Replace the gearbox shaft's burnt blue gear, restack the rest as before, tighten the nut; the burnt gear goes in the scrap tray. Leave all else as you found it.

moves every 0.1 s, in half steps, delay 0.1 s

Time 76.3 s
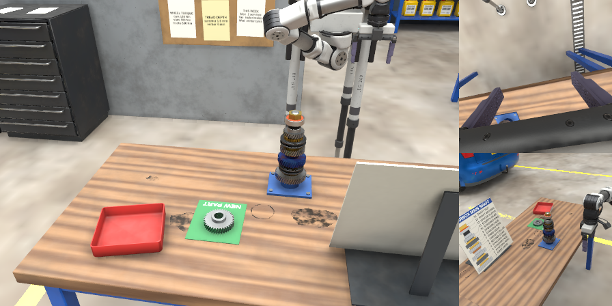C531 R624604577500600500599500485110e541574598

hold
B500499500
B501496500
B502491500
B504486500
B505482499
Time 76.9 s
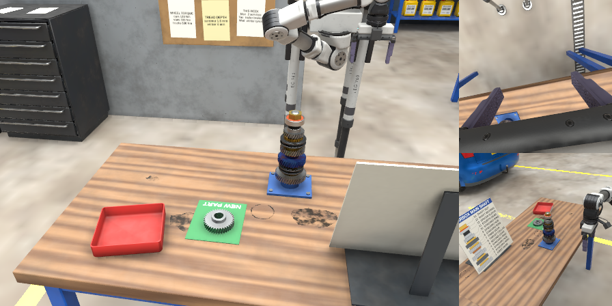C531 R623604577500600500599500485110e540574598

B506478499
B507474499
B508470500
B509467500
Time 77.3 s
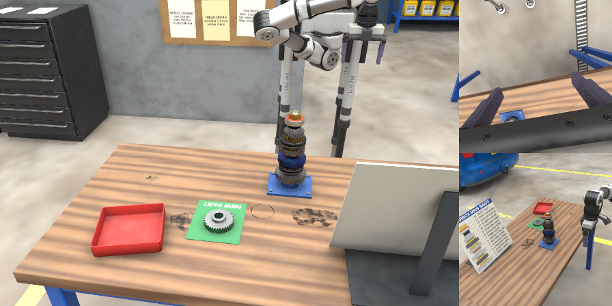C531 R614604576500600500599500484110e531574597

B510463499
B510461499
B511458499
B512457499
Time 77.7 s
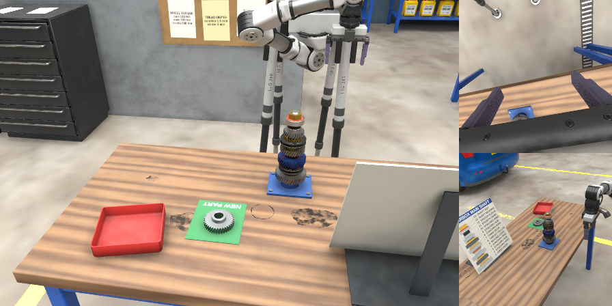C531 R598604574500600500599500484110e515574596

B512455499
B512454499
B512454499
B512454499
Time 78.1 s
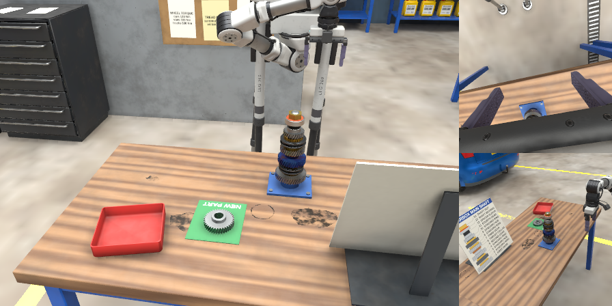C531 R579604572500600500599500484110e496574594

B512454499
B512454499
B512455499
B512457499
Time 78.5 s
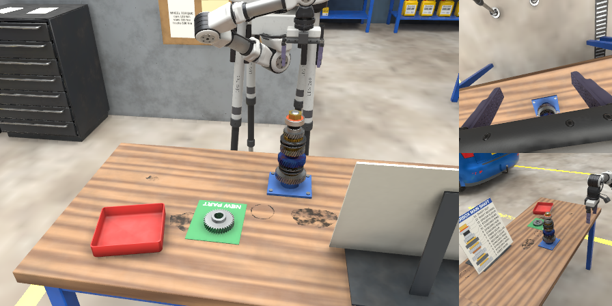C531 R559604571500600500599500484110e477574593

B511460499
B510463499
B509465499
B508468499
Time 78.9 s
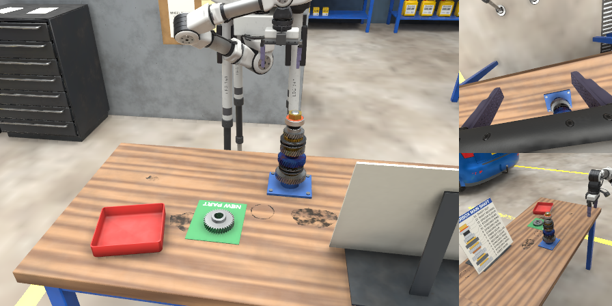C531 R541604569500600500599500483110e459574591

B508472499
B507476500
B506480500
B504484500
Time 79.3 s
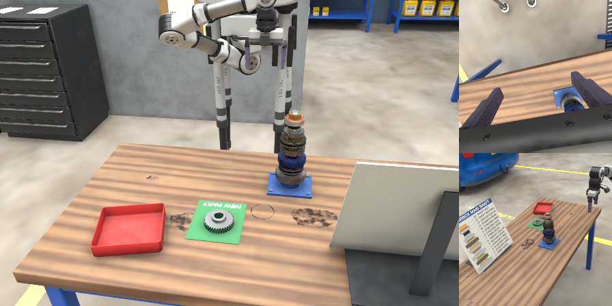C531 R529604568500600500599500483110e446574590

B503489499
B501493500
hold
hold
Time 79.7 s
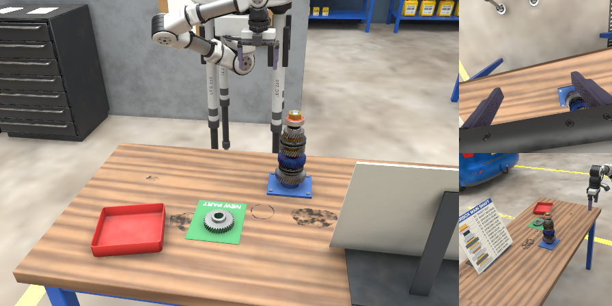C531 R523604567500600500599500483110e441574590

hold
hold
hold
R502500496500508500460
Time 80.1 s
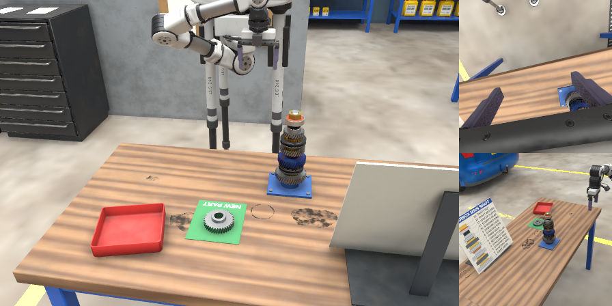C531 R523604567500600500599500483110e441574590

R504500488500518500460
R507498478500536500460
R509496466500554500500e514478502
R513496454500576500460e519496476
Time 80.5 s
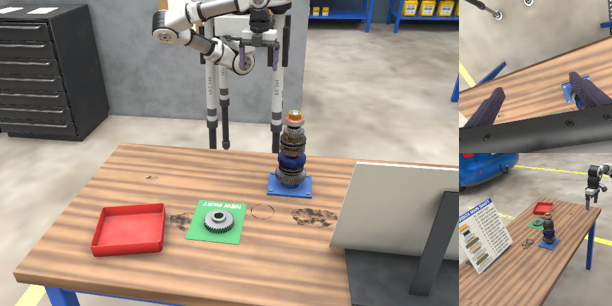C531 R524603564500600500594500466097e442572591

R517496446498590500470e523506461
R520496440498598500500e527498465
R520494440498600500500e529498467
R520494440500602500500e529500465
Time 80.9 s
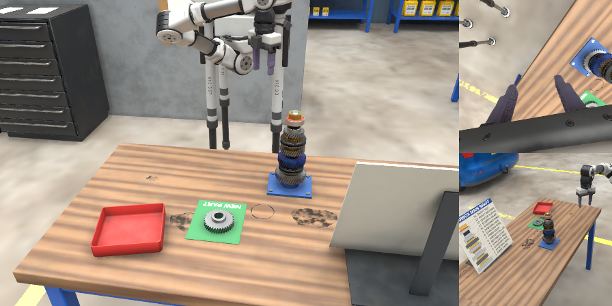C531 R528602553500600500555500416060e447571585

R518496438500602500500e531504463
R518496438498602500500e531504465
R520496440498602500500e533496473
R520496438498602500500e535498471
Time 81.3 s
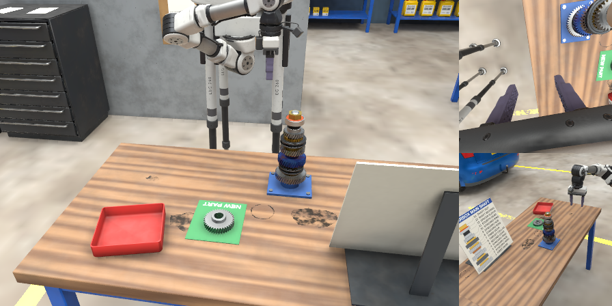C531 R532601541500600500486500401060e453571578

R520496438498602500500e535504467
R520498438498602500500e537502469
R518498440500602500500e537500473
R518498440500602500500e539496475
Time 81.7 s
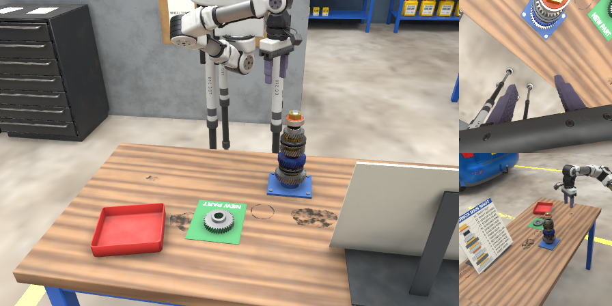C531 R536601528500600500424500436060e461571571

R520498440498602500500e541502473
R520498438498602500500e543502473
R520498440498600500500e545494479
R518498438498602500500e547500475
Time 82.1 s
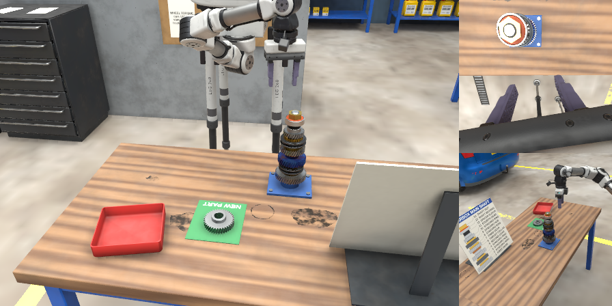C531 R540600516500600501400500503060e469571566

R520500440498602502500e549504475
R520502440500600500500
R517500442498596500500
R515500452498584500500
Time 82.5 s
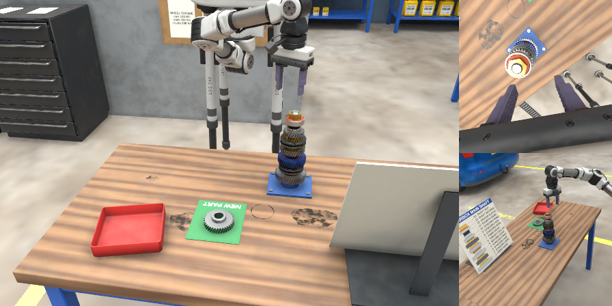C531 R543600503500600501426499567060e479571561

R513500460498568500500
R509500472498546500500
R504500482498528500500
R502500492500514500500
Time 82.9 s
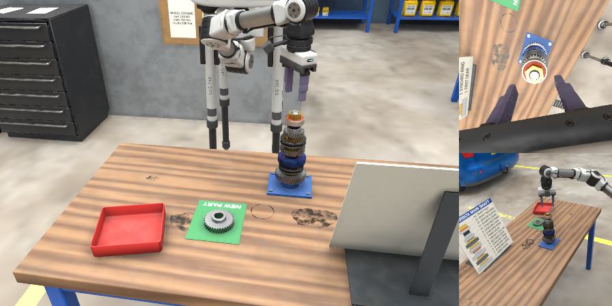C531 R546600496500600500461500592060e488570559

R500500498500504500500
hold
hold
R502512500500500500494
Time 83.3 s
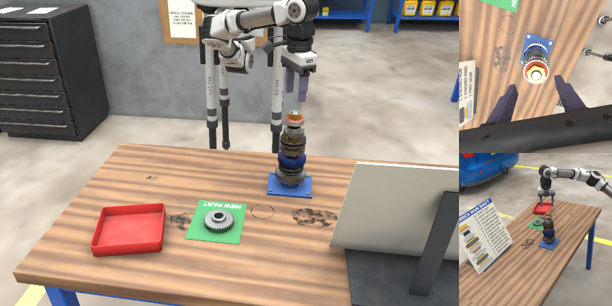C531 R546600495500600500465500594060e488570559

R504530500500498500500
R504554502
R504570504
R502564504
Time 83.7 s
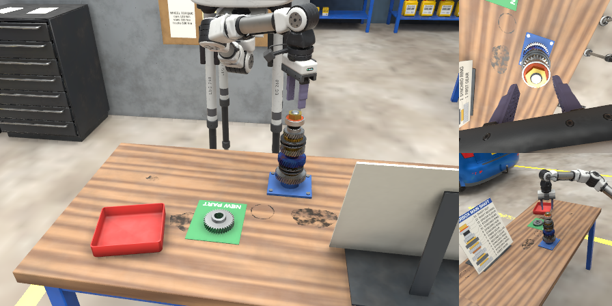C531 R547608496500600500464500593054e487572558

R502544502
R500522500
hold
hold
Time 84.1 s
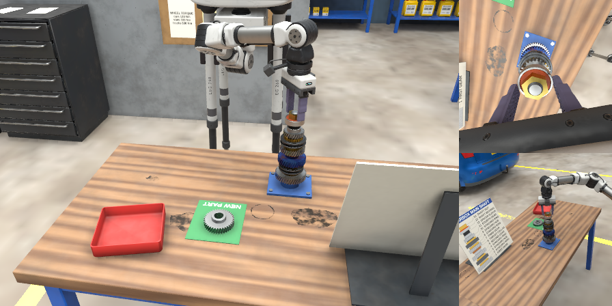C531 R547616496500600500464500593054e483575557

hold
R500500500500500500460
R500500500500500500460
R500500500500500500460
R500500500500500500460
R500500500500500500464
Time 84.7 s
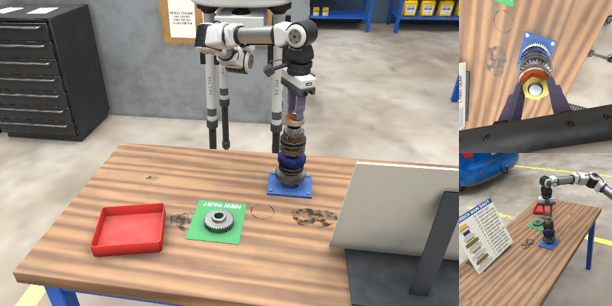C531 R547616496500600500464500593036e483575557

hold
R500500500500482502500
R498500500500454502500
R498500500500420500500
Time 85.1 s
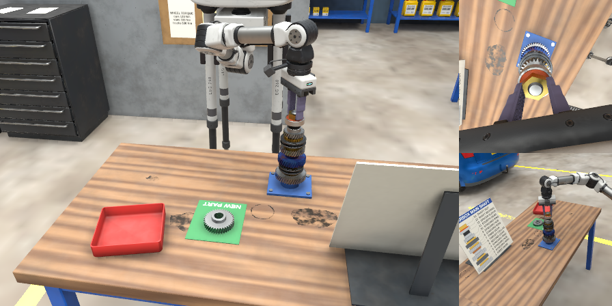C531 R547616496500600500457500590035e483575557

R498500500500398500500
R500500500500386502500
R500500500500382500500
R500500500500382500500
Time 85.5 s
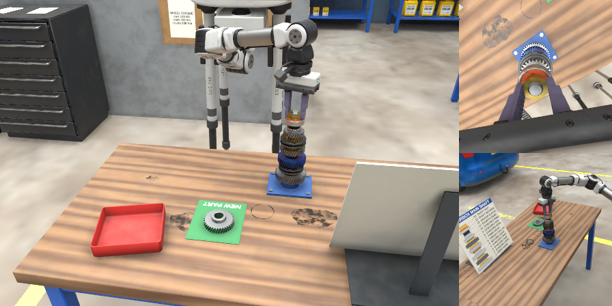C531 R547616496500600500408500540035e483579556

R500500500500382500500
R500500500500382500500
R500500500500384500500
R500500500500384500500
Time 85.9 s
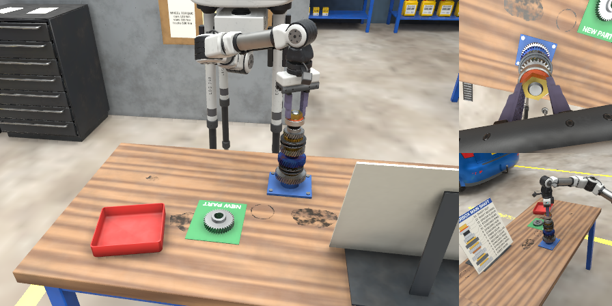C531 R547616496501600500409500459035e482583554

R500500500500382502500
R500500500502382502500
R500500500502382502500
R500500502500382502500
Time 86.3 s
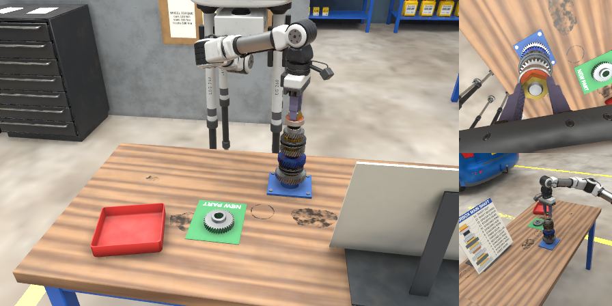C531 R547615496501600500469500405035e482586553

R500500502500382502500e502498500
R500500502502384502500
R500500502502384502500
R500500502500382502500e502500498
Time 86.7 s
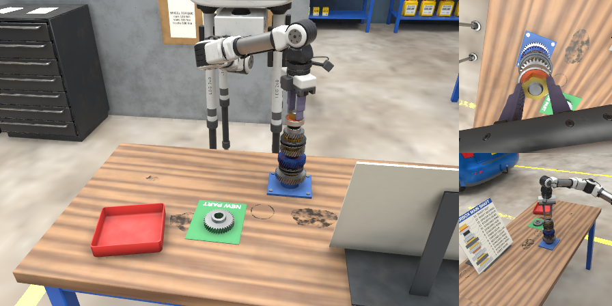C531 R547615496501600500549500413035e482587552

R500500502500382502500e502488502
R500500502502382502500
R500500502500382502500
R500500502500390502500
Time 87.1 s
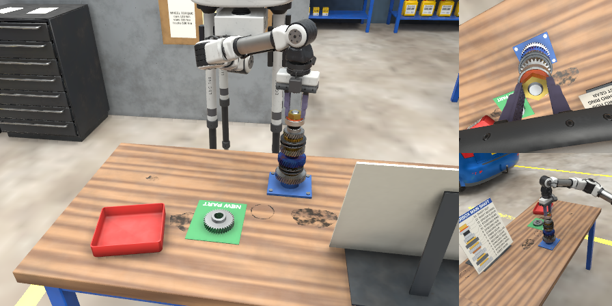C531 R547615496501600500597499477035e483587552

R500500502500406502500
R500500502500434502500
R500500502500466502500
hold
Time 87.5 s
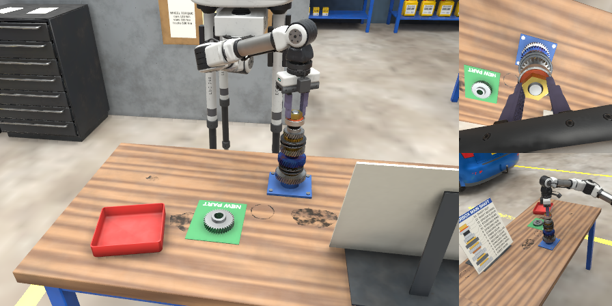C531 R547615496501600500594499535035e483589551

hold
R500502502500502502515
hold
hold
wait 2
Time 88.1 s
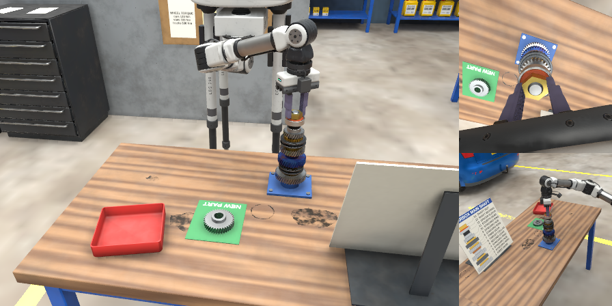C531 R547615496501600500593499536036e483589551

hold
R500498498500506500500
R500498500500536500500
R500500500500572500500
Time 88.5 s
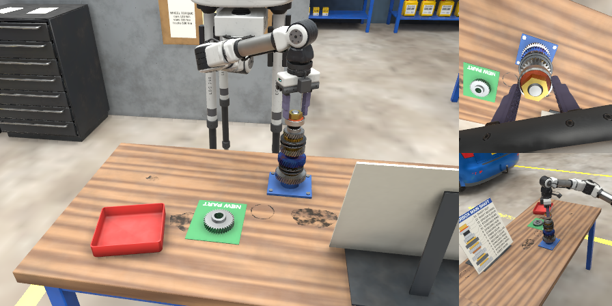C531 R547616496500600500594500535050e483589551

R500500500500600500500
R500500500500612500500
R500500500498616500500
R500500500498616500500
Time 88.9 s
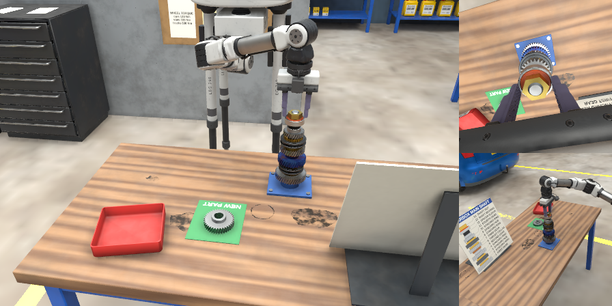C531 R547615496500600501596500473050e483587552

R500500500500618500500
R500500500500618500500
R500500500500618500500
R498498500498616500500
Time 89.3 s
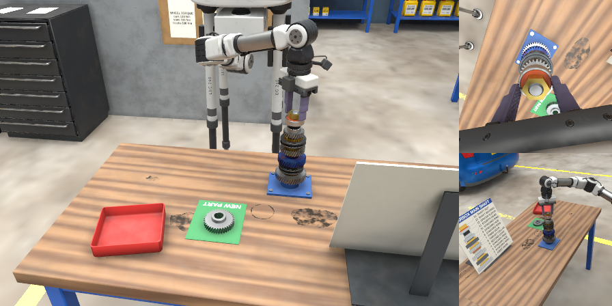C531 R547616496500600501545500411050e483584553

R498500500498616500500
R500500500498616500500
R500500500498618498500
R500500498500618500500
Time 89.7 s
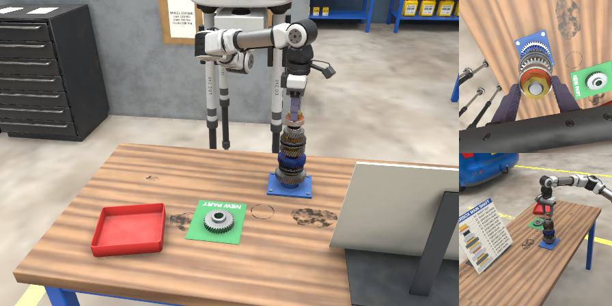C531 R547615496500600500465500406050e482580555

R500500500500618500500
R502500500500616500500e502494502
R498500500498616500500
R500500500498618500500e498506498
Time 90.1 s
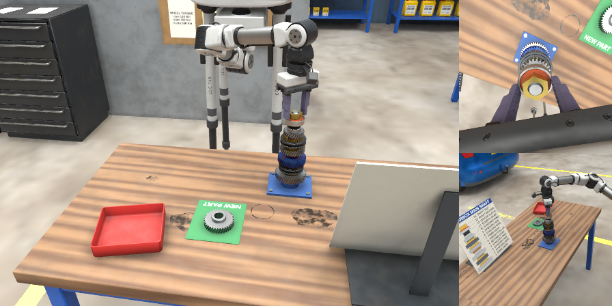C531 R547616496500600500407500463050e483577557

R500498500498618500500
R502500500500616500500e502498502
R498500500500616500500e502502498
R500500500500618500500
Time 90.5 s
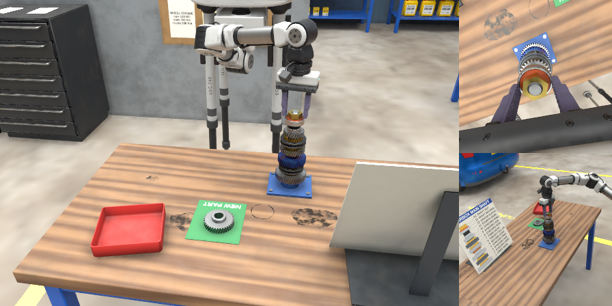C531 R547615496500600499410500543050e483576557

R500500500500618500500e502502498
R500498500498616500500e500504498
R500502500498608500500
R498502500500594500500
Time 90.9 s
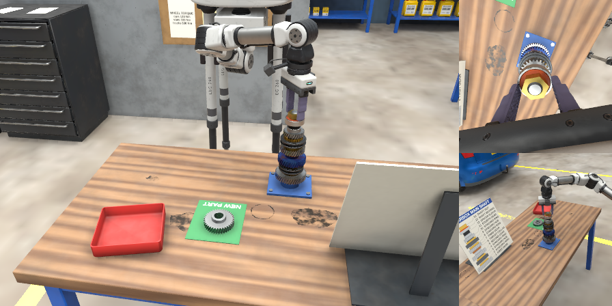C531 R547615496500600500471500596050e483577556

R500498500500558500500
hold
R500500500500504500500
hold
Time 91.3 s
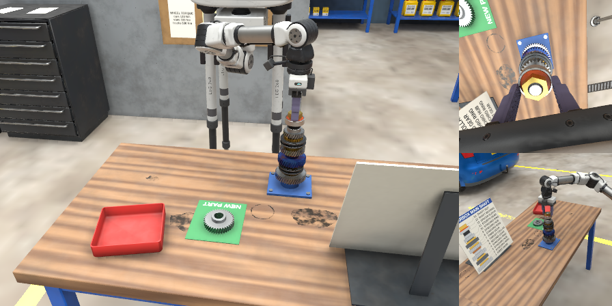C531 R547615496499600500515500599050e483575557

R500500500
R500500500500498500460
R500500500500498500460
R500500500500500500460
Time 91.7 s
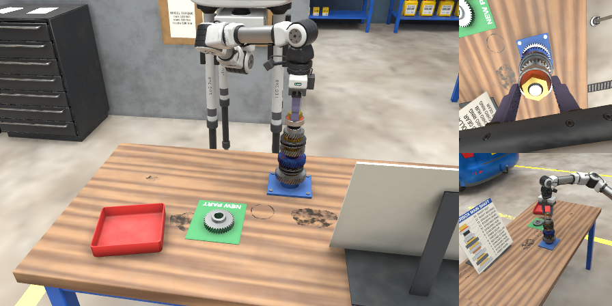C531 R547615496500600500515500599050e483575557

hold
R500500500500500500464
hold
R500500500500494500500
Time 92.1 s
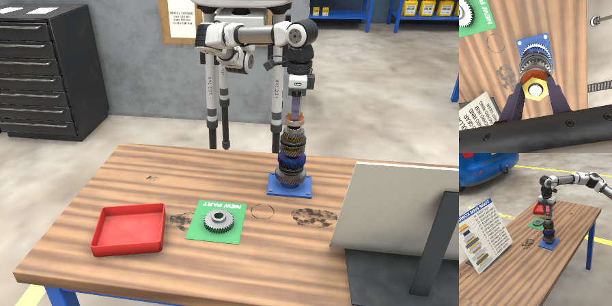C531 R546615496500600500515500599035e483575557

R500500500500464500500
R502500500500428500500
R502500500500400500500
R502500500502388500500
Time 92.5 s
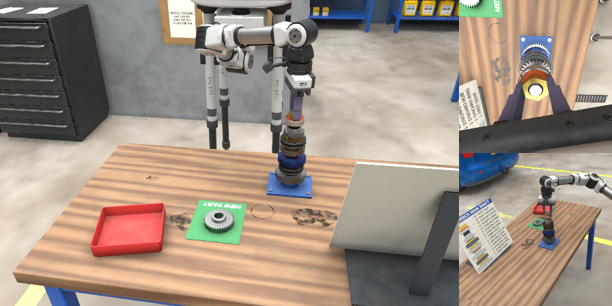C531 R546615496500600500482500598035e483576557

R500500502502384500500
R500500502502382500500
R500500502502382500500
R502500502502382500500
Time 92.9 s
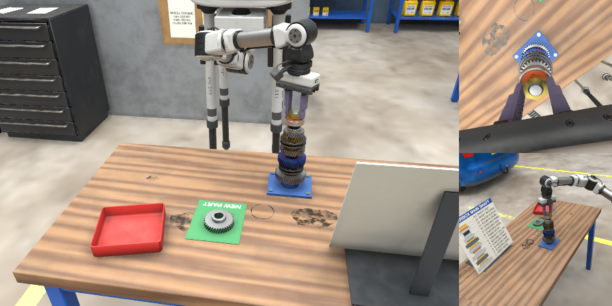C531 R547615496500600499415501553035e482580555

R500500502502384502500
R500500502502384502500
R500500504502382502500
R500500504502382502500
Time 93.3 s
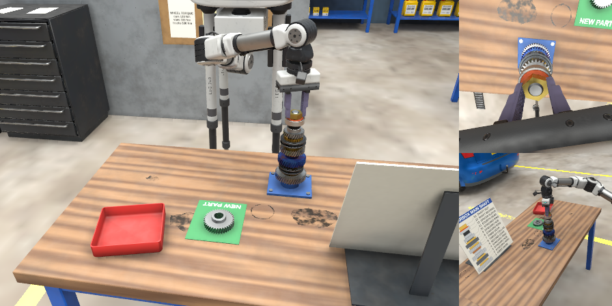C531 R547615495501600499403501474035e482584553

R500500504502382502500e504522490
R498500502502382502500
R498500502502382502500e502496500
R498500502500384502500
